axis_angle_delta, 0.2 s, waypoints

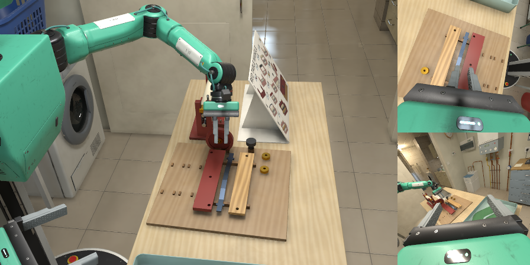R 430 -427 445, 69 71 -16, 70 -70 -11, 110. L 601 205 163, 2 -53 -85, -100 -7 2, 20. Base. Camera 737 -846 984, -15 79 -60, 99 14 -7

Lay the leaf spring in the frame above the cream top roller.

right position: 0.0 0.0 0.0; rotation: -0.23 -0.94 0.24 0.1
left position: 1.1 -3.1 -1.9; rotation: -0.38 -0.20 -0.90 5.9
base: 0.0 0.0 0.0
